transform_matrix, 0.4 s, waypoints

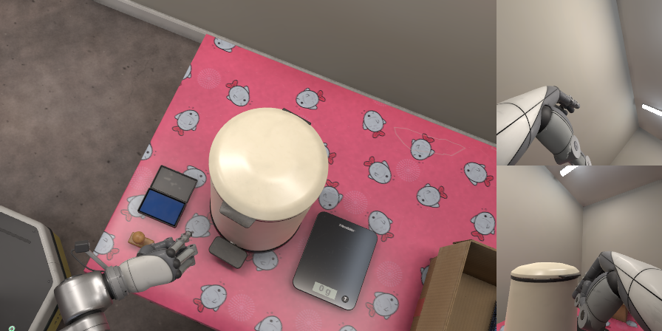R 268 -693 335, 78 -26 -57, 19 -77 61, 0, tips 22 48 87, 19 52 135, 6 48 80, -11 43 71. L 614 23 768, 4 -98 17, -95 -9 -30, 104, tips 9 10 133, 25 -112 135, 7 -113 135, -11 -113 131. Camera 68 -841 1451, 33 8 -94, 38 -92 6
right matrix: 0.596 0.187 0.781 0.268 0.583 -0.770 -0.260 -0.693 0.553 0.610 -0.567 0.335; gripper: 0.000; thumb: 0.022 0.048 0.087; index: 0.019 0.052 0.135; middle: 0.006 0.048 0.080; ring: -0.011 0.043 0.071
left matrix: -0.312 -0.949 0.042 0.614 0.150 -0.093 -0.984 0.023 0.938 -0.301 0.171 0.768; gripper: 0.104; thumb: 0.009 0.010 0.133; index: 0.025 -0.112 0.135; middle: 0.007 -0.113 0.135; ring: -0.011 -0.113 0.131

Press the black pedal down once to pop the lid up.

right matrix: 0.662 0.485 0.572 0.270 0.744 -0.524 -0.416 -0.750 0.098 0.700 -0.708 0.181; index: 0.019 0.052 0.134
left matrix: -0.313 -0.949 0.042 0.614 0.151 -0.093 -0.984 0.023 0.938 -0.302 0.172 0.768
